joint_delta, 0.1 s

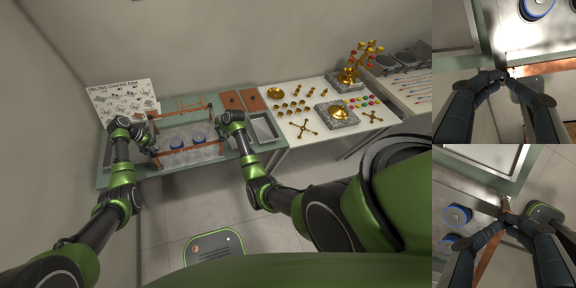R joints 0 17 83 20 -65 147, 631 -189 219, -1 0 -100, -87 -49 1, 5, tips 0 -12 146, 12 11 147, -12 10 147. L joints 5 30 63 38 -104 76, 626 205 220, 0 1 -100, -25 -97 -1, 6, tips 0 11 145, 12 -12 148, -12 -13 148. Torso joints 834. Base. Camera 102 -17 1025, 51 -13 -85, -25 -97 0

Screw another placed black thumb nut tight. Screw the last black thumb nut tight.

R531545438664336151502t500499500i500499500m500501500 L503424622504680793501t500500500i500502499m500497501 B500500500
